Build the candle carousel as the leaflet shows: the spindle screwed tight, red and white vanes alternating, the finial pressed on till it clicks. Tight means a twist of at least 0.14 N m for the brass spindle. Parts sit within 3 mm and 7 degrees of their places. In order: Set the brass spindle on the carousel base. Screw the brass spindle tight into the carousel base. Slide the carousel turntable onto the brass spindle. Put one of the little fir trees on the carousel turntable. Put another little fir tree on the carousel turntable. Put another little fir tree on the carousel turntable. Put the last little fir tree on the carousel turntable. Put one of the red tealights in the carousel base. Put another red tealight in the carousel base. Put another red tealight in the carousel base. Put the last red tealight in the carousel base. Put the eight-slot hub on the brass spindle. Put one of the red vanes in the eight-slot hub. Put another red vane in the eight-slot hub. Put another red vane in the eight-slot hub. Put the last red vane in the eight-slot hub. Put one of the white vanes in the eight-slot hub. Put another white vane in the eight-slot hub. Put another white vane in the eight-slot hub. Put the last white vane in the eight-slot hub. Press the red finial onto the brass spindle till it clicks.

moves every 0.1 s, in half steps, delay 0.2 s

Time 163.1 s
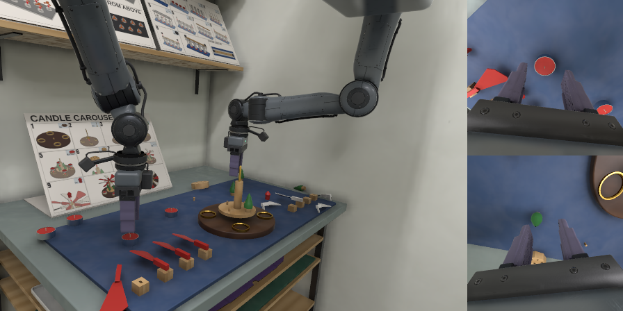C511 R507567507499600500478500403042e587496464 L449575412500600500483500599055e442451361

hold
R500502500500500500500
hold
R500500500
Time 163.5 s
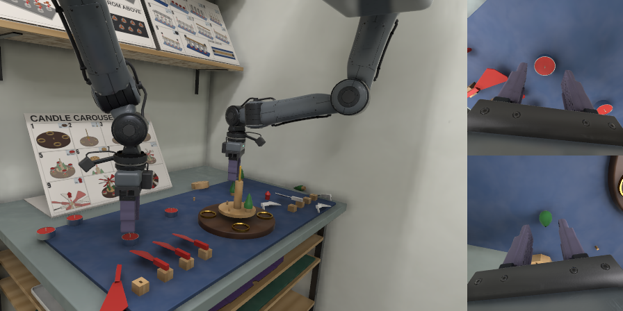C511 R506571510500600500479500402042e582495466 L449575412500600500483500599055e442451361

R500502500
R500518500
R500534498
R500540498
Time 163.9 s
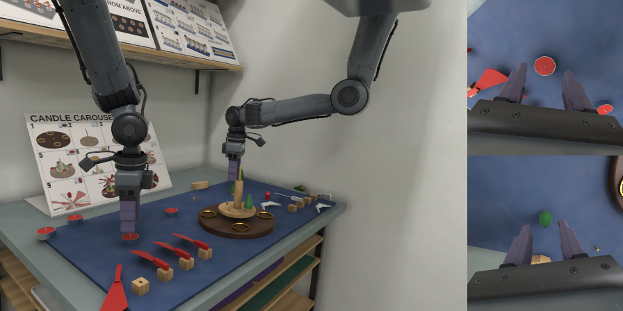C511 R506572510500600500479500402042e582495466 L449575412500600500483500599055e442451361

R498538500
R498532500e483496496
R500524500
hold
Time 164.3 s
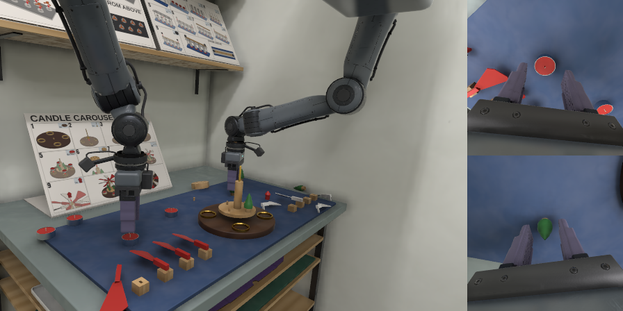C511 R506581510500600500479500402042e579495466 L449575412500600500483500599055e442451361

R500502500
R500500500500500500460
R500500500500500500460
R500500500500500500460
hold
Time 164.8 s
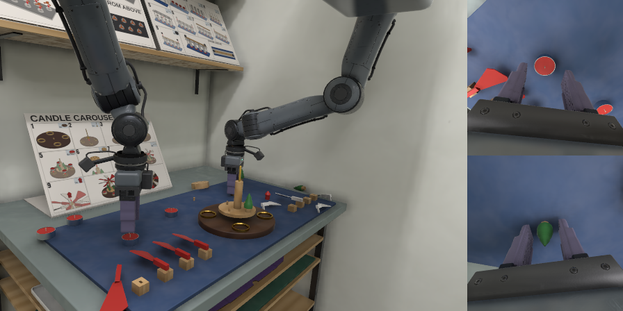C511 R506583510500600500479500402042e577494466 L449575412500600500483500599055e442451361

R500500500500500500469
hold
hold
hold
